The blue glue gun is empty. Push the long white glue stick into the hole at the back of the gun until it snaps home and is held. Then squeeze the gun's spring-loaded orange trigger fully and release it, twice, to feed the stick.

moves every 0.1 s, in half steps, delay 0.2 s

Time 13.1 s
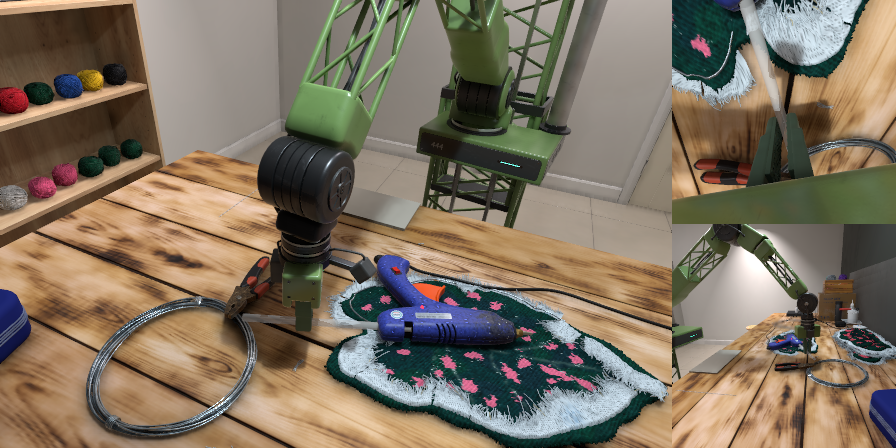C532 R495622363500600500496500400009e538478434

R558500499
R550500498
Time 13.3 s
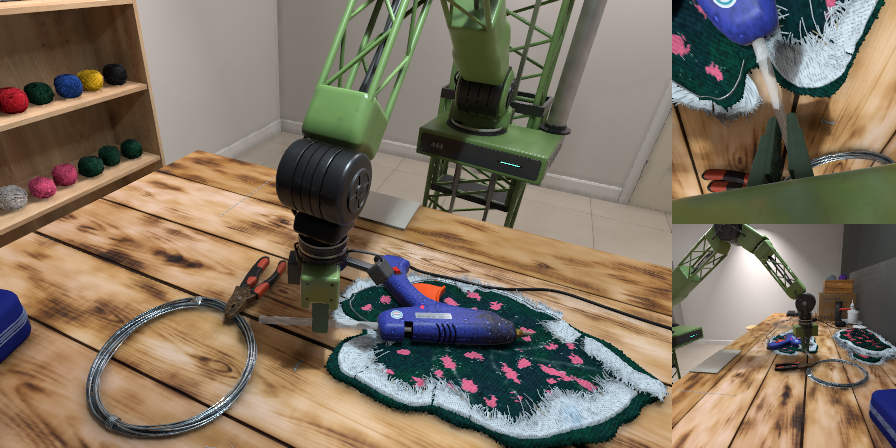C532 R502622362501600500496500400009e542477433

R540502497
R528500498
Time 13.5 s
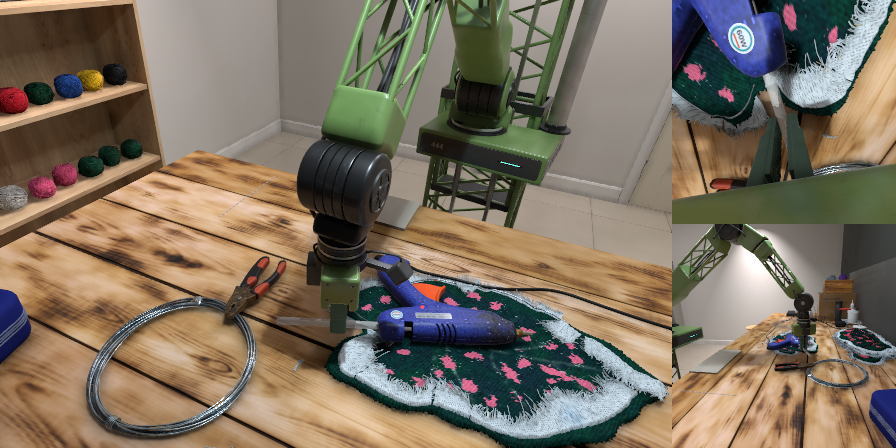C532 R508622362501600500496500400009e545475433

R522500498
R514504499
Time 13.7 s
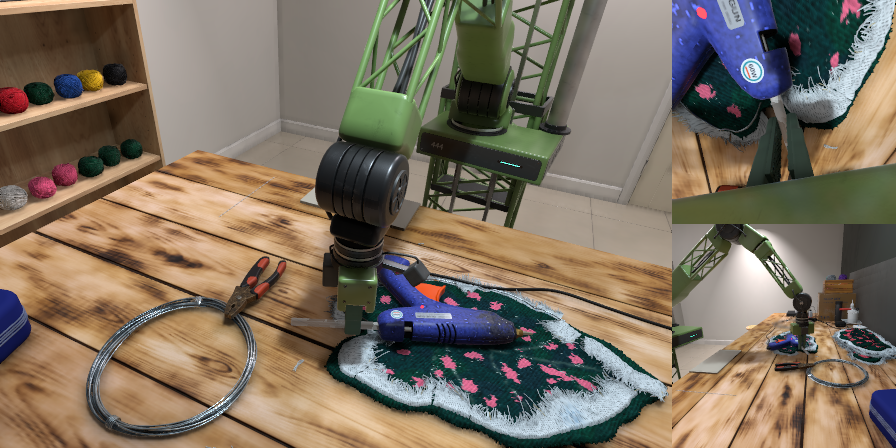C532 R512623362501600500496501400009e547474432

R508510499498500502500
R504508498488500503500
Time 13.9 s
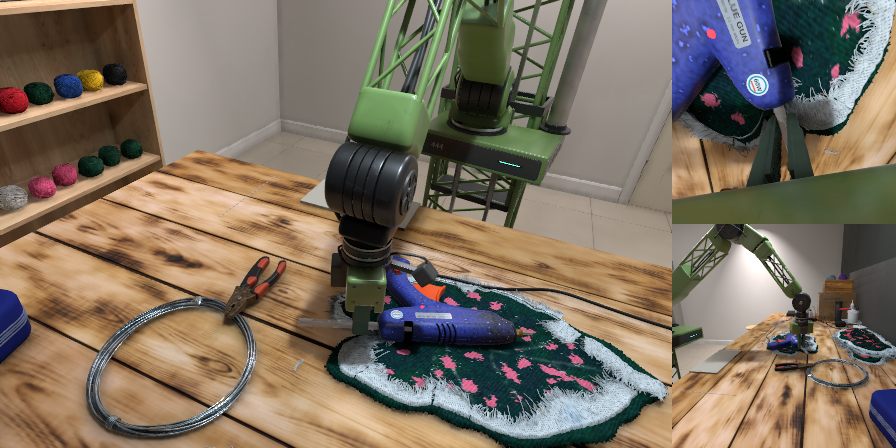C532 R514623362501600500496501400009e548474432

R504506496480500504500
R502504498484500505500
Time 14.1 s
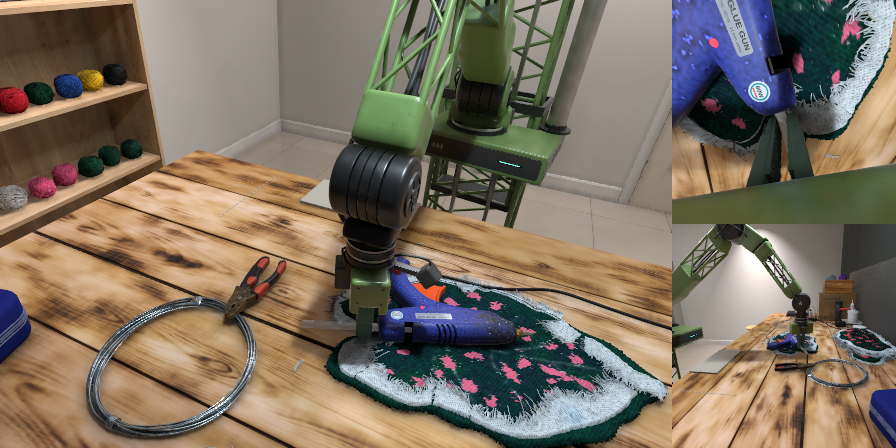C532 R515623362501600499496499400009e548474432

hold
hold
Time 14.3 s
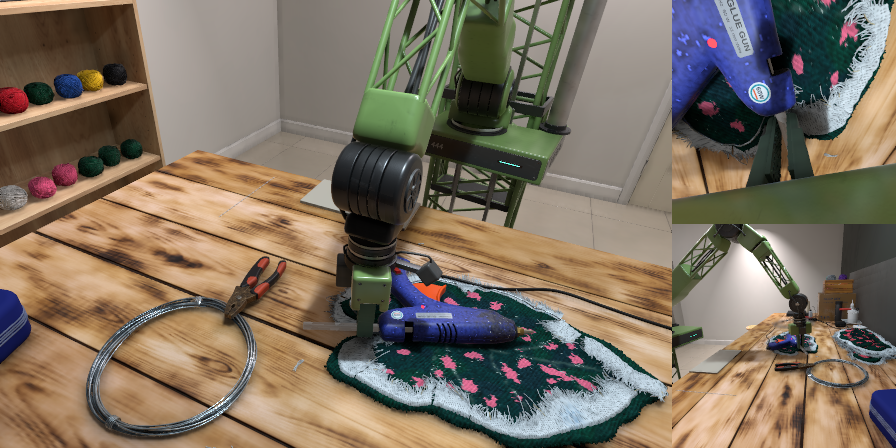C532 R515623361500600491496491400009e548472434

hold
R504498496502494500500
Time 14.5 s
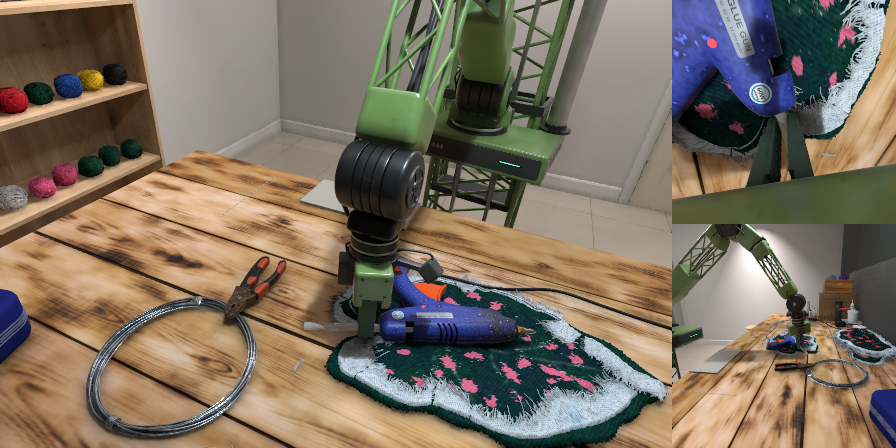C532 R515623361499599490496490401009e549472434

R508494495504486498500
R511496493504482498500
